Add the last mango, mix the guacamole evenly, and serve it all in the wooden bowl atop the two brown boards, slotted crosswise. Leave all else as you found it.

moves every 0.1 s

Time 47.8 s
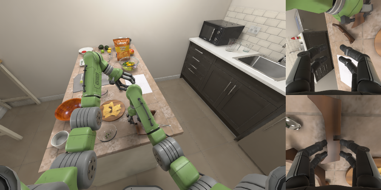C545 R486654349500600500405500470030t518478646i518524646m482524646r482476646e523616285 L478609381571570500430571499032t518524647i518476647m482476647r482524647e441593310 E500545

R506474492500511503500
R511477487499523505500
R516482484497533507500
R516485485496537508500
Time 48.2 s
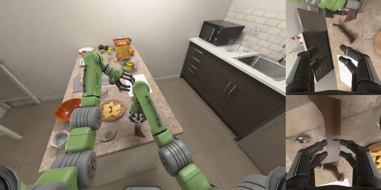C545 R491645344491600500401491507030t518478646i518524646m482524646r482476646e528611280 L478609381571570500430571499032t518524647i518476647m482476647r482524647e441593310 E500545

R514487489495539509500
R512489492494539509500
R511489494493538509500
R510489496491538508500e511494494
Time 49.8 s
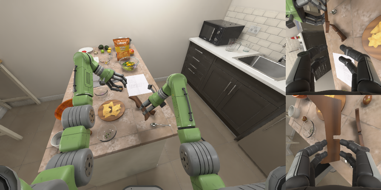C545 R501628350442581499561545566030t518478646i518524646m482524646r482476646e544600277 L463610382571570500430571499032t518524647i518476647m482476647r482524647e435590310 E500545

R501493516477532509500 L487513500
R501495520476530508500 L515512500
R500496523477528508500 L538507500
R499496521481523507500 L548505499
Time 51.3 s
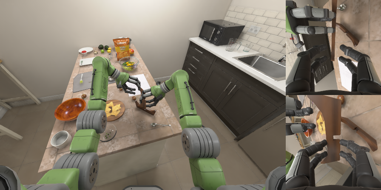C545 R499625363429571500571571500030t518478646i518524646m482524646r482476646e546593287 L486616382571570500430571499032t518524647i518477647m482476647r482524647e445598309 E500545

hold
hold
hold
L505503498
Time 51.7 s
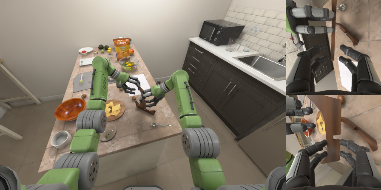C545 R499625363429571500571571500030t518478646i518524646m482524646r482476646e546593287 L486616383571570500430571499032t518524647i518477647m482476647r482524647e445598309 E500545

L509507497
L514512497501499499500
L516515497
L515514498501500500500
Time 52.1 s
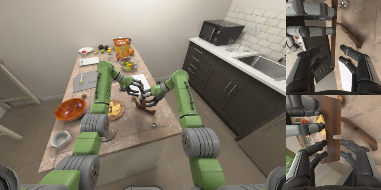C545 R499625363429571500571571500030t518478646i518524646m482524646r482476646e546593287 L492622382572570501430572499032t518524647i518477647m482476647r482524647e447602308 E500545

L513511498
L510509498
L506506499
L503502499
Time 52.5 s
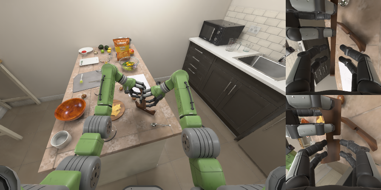C545 R499625363429571500571571500030t518478646i518524646m482524646r482476646e546593287 L496626382571570501430571500032t518524647i518477647m482476647r482524647e450605307 E500545

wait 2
Lt500497500i500503500m500503500r500497500
Lt500495500i500505500m500505500r500495500
Lt500495500i500505500m500505500
Lt500495500i500505500m500505500r500495500
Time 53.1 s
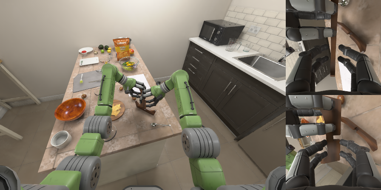C545 R499625363429571500571571500030t518478646i518524646m482524646r482476646e546593287 L496626382571570501430571500023t518520647i518480647m482480647r482520647e450605307 E500545

Lt500495500i500505500m500505500r500495500
Lt500495500i500505500m500505500r500495500
Lt500495500i500505500m500506500r500495500
Lt500495500i500505500m500506500r500495500
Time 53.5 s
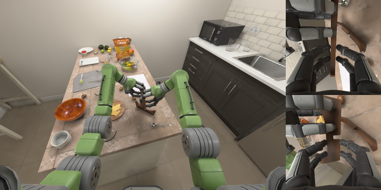C545 R499625363429571500571571500030t518478646i518524646m482524646r482476646e546593287 L496625382571570501430571500012t518514647i518486647m482486647r482514647e450605307 E500545

Lt500495500i500505500m500506500r500495500
Lt500500499i500501500m500501500r500498500
Lt500488494i500517492m500518491r500483492
Lt500477487i500533480m500533479r500468481
Lt500469480i500542469m500543468r500458469
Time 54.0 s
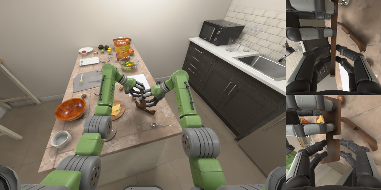C545 R499625363429571500571571500030t518478646i518523646m482524646r482476646e546593287 L496626382571570501430571500006t518511646i518489646m482489646r482511646e450605307 E500545

Ri499469486m499468485r499531487 Lt500470481i500541470m500541470r500459471
Lt500471482i500541471
Lr500460472
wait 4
Rt501522491i499468485m499467485r499531486
hold
hold
Rt500511496i499483494m499482494r499517495
Rt499500500i500499500m500499500r500501500
Rt500499500i500501500m500501500r500499500
Rt500499500i500501500m500501500r500499500
Rt500499500i500502500m500501500r500499500
Rt500498500i500502500m500502500r500498500
Rt500491500i500508500m500509500r500491500
Rt500490500i500508500m500509500r500491500
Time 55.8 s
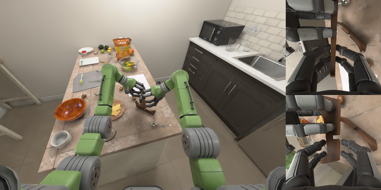C545 R499625363429571500571571500040t518472647i518528646m482529647r482471646e546593287 L496626382571570501430571500005t518510645i518489646m482489646r482510646e450605307 E500545

Rt500493500m500506500r500494500
hold
Ri500502500
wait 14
R499500499
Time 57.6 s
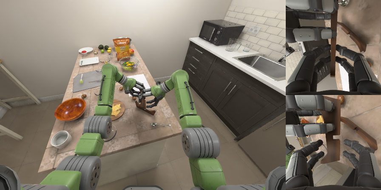C545 R499625363429571500571571500053t518465647i518535646m482534647r482465646e546593287 L496626382571570501430571500005t518510645i518489646m482489646r482510646e450605307 E500545

hold
hold
R500499498
R501498498
R507492498e503499502
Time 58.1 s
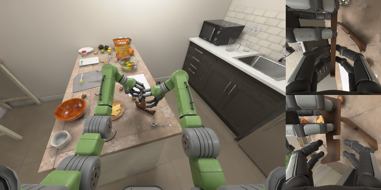C545 R499625363429571500571571500053t518465647i518535646m482534647r482465646e546593287 L496626382571570501430571500005t518510645i518489646m482489646r482510646e450605307 E500545

R515485499e505500504 Le500498502
R525476500500502500500e509500506 Le500497502
R534471501500504500500e513497506 Le500497501
R544473502500507500500 L500500498501502502500
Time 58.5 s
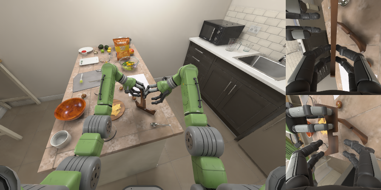C545 R509616364429571502571571498054t518465647i518535646m482534647r482465646e550592288 L496625382571570501430571500005t518510645i518489646m482489646r482510646e450604307 E500545

R551479504500510500500 L502502498502504506500
R554488505500512500500 L507508499503508513500
R556496505500513500500 L512513499505513519500
R555507506499512500500 L514515499506515522500
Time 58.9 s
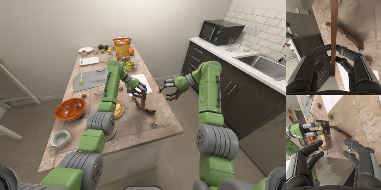C545 R533610367430570514569571486054t518465647i518535646m482534647r482465646e558588286 L498629382558581497419558513005t518510645i518489646m482489646r482510646e455600310 E500545

R552513505499512500500 L514515498506515522500
R540516504500509499500 L514515498506514522500
R526514502501506499500 L513516497506514523500
R512508500 L512516497506515523500
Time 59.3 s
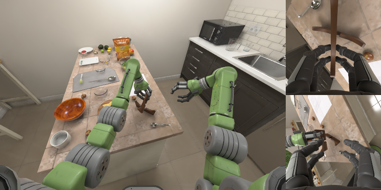C545 R550616369433570523566571476054t518465647i518535646m482534647r482465646e564591285 L503637382527596495410527536005t518510645i518489646m482489646r482510646e467596312 E500545

L511515497506514521500
L509512498505512517500
L507508498504508513500
L504504498502504507500
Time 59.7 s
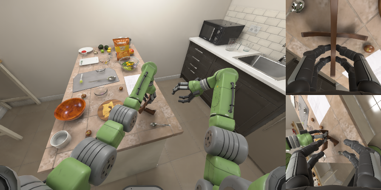C545 R551617369433571524566571476054t518465647i518535646m482534647r482465646e564591285 L507642382500600499415500552005t518510645i518489646m482489646r482510646e477595312 E500545

R498500499500501500500
L498499498
hold
R499498498
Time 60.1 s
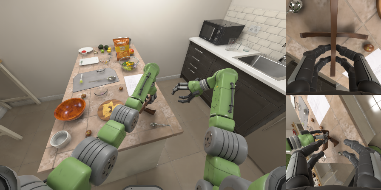C545 R551617370433570524566571475054t518465647i518535646m482534647r482465646e564591284 L507643382498600500415499553005t518510645i518489646m482489646r482510646e478595312 E500545

Re503510506
hold
Re502509506 L498499498
hold
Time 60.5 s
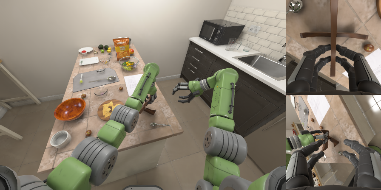C545 R551617369433570524566571475054t518465647i518535646m482534647r482465646e564592285 L507643382498600500415499553005t518510645i518489646m482489646r482510646e478595312 E500545

hold
Re502506505
Re502506505
Re502506505 L499499498
Re502506505
L498500498
L498502498500501499500t500472483i500541470m500541471r500460471
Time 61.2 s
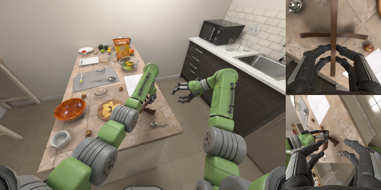C545 R551617369433570524566571475054t518465647i518535646m482534647r482465646e564592285 L507643382498600499415499553005t518510645i518489646m482489646r482510646e478595312 E500545

L498504498
L497506498500501499500
L498507498
L498507498
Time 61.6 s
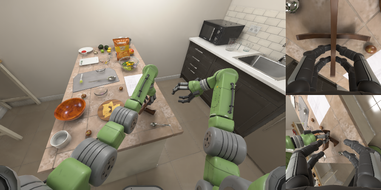C545 R551617369433570524566571475054t518465647i518535646m482534647r482465646e564593285 L507646381499600499416500554005t518510645i518489646m482489646r482510646e477597311 E500545

L499506498
L499506498
L499507498
L499507498
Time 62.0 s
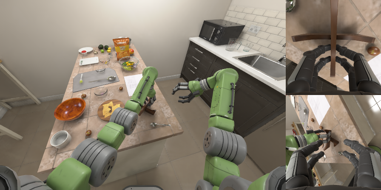C545 R551617369433570524566571475054t518465647i518535646m482534647r482465646e564593285 L507649381499600499416500554005t518510645i518489646m482489646r482510646e477598311 E500545

L499507498
L498507498
L499507498
L499506499
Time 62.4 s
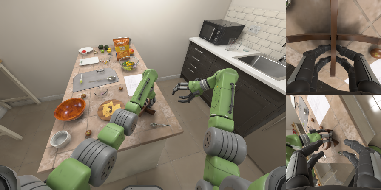C545 R551617369433570524566571475054t518465647i518535646m482534647r482465646e564592285 L507653381499600499416500554005t518510645i518489646m482489646r482510646e477600311 E500545

L499504499
L498503498
L499501498
hold
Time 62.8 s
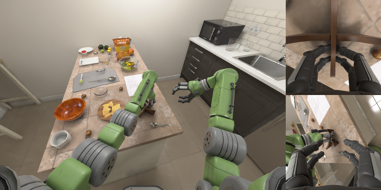C545 R551617369433570524566571475054t518465647i518535646m482534647r482465646e564593285 L507655382499600500416500554005t518510645i518489646m482489646r482510645e477600311 E500545

hold
Lt500478488i500533479m500533480r500468480
Lt500492497i500513495m500512495r500488495
Lt500501500i500500501m500500501r500500501
Lt500501500i500499500m500499500r500501500
